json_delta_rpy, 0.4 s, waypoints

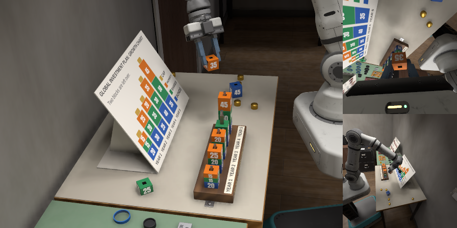R 427 -119 222, -14 48 -87, -96 -29 0, 36. Base. Camera 594 1162 861, -2 -84 -54, -99 8 -8

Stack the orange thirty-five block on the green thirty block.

{"arm": {"position": {"x": -8.7, "y": 107.1, "z": -1.1}, "rotation": {"roll": 0.2, "pitch": 0.1, "yaw": 34.4}, "grip": 0.00}, "base": {"forward": -0.2, "left": 0.0, "turn_left": 0.0}}
